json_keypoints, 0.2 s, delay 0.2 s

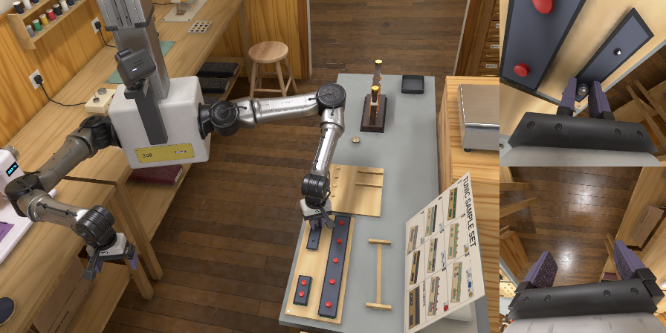R 576 -71 237, 0 0 -100, 0 -100 0, 94. L 316 518 36, 0 0 -100, 17 -99 0, 23. Base. Camera 1348 426 1243, -74 -8 -66, 1 99 -12
{"right": {"points": [575.7, -71.4, 356.8, 575.8, -14.4, 236.8, 575.7, -128.4, 236.8]}, "left": {"points": [316.4, 517.7, 155.9, 320.2, 496.7, 35.8, 312.8, 539.2, 35.9]}, "base": [0.0, 0.0, 0.000]}

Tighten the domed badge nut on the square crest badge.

{"right": {"points": [575.7, -71.3, 356.7, 575.7, -14.3, 236.7, 575.7, -128.3, 236.7]}, "left": {"points": [316.7, 518.2, 156.8, 335.7, 508.8, 36.7, 297.1, 528.0, 36.9]}}
